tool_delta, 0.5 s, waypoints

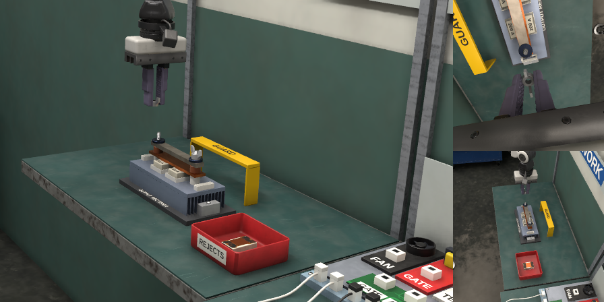R -122 352 1437, -1 100 0, -82 -1 -58, 16. Camera 1310, 2 30 95, 100 -5 0

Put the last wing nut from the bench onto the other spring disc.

R522500544500500499484
